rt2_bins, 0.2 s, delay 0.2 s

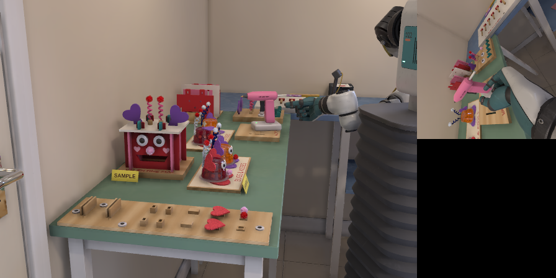R 248 -445 121, 90 -43 -8, -42 -82 -39, 7, tips 15 32 124, 15 63 126, 7 44 74, -10 41 66, -22 39 59. Base. Camera 774 1088 434, -14 -95 -27, -99 15 0

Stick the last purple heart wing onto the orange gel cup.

0 138 111 124 110 137 134 237 128 128 128 128 128 128 128 128 128 128 128 128 128 128 128 128 128 128
